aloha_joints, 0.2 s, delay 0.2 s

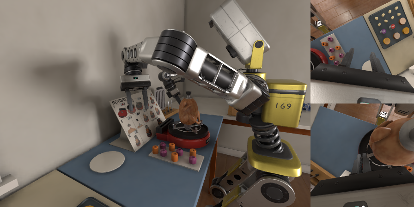R joints 116 11 -119 81 -49 101 22, 397 -94 197, -40 -30 -87, -60 80 0, 5. L joints 132 49 -123 90 -66 115 -5, 394 344 289, -32 25 -91, 62 78 0, 48. Torso joints 380. Base. Camera 63 768 435, 51 -83 -24, -86 -51 -3
[2.304, 0.858, -2.142, 1.577, -1.152, 2.011, -0.089, 0.44, 2.018, 0.188, -2.077, 1.409, -0.857, 1.762, 0.376, 0.04, 0.380, 0.000, 0.000, 0.000]

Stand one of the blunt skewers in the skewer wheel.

[2.304, 0.858, -2.142, 1.577, -1.152, 2.011, -0.089, 0.44, 2.014, 0.188, -2.078, 1.410, -0.859, 1.758, 0.375, 0.00, 0.380, 0.000, 0.000, 0.000]
